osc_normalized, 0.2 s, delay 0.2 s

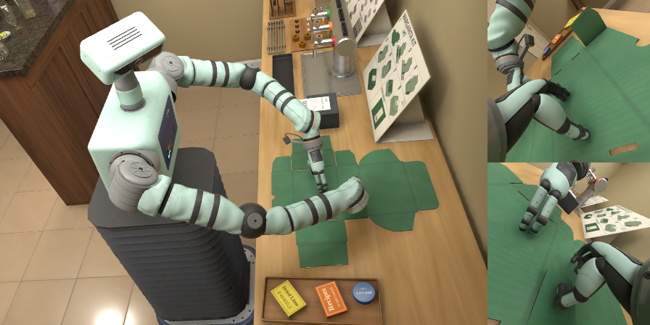R 607 -37 12, 4 16 -99, 26 95 17, 29, tips 12 10 90, 13 67 91, 5 37 62. L 502 44 14, 1 0 -100, -25 97 0, 69, tips 13 1 105, 18 -82 105, 3 -80 105. Base. Camera 490 -916 1116, -15 69 -71, 98 4 -18

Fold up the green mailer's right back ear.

[0.002, -0.059, 0.113, 0.000, 0.000, 0.000, 0.29, 0.000, 0.000, 0.000, 0.000, 0.000, 0.000, 0.000, 0.000, 0.000, 0.003, 0.001, -0.002, 0.000, 0.000, 0.000, -0.81, 0.000, 0.000, 0.000, 0.000, 0.000, 0.000, 0.000, 0.000, 0.000, 0.000, 0.000, 0.000]
